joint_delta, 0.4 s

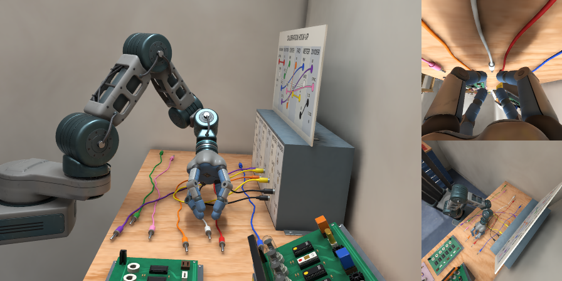R joints 35 -57 32 117 63 49 41, 463 -225 57, -23 -72 -65, 53 -65 54, 33, tips 0 -26 158, 26 0 158, 0 26 158, -27 0 157. Torso joints 551. Base. Camera 87 -1054 447, 40 89 -23, 92 -39 6

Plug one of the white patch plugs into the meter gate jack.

R519495531513451465548501i500500500m500500500r500500500 B500500500
